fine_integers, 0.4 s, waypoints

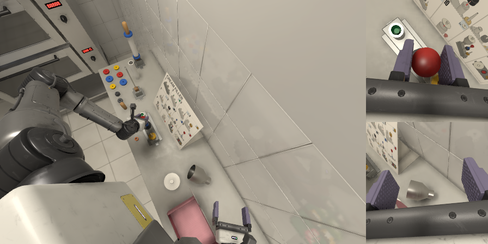R 250 -155 394, 77 54 -35, 57 -82 0, 94. L 269 441 213, 63 31 -71, 45 -89 1, 38. Base. Head 45 69. Camera 200 40 1009, 26 26 -93, 71 -71 0
25048,-15505,39426,-22235,-6972,-15486,9400,26920,44112,21257,-26835,-6399,-11031,3797,0,0,0,7841,11999

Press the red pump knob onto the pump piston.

25058,-15529,39458,-22235,-6974,-15486,9400,26912,44089,20500,-26837,-6398,-11030,2800,-1,2,-1,7823,11999
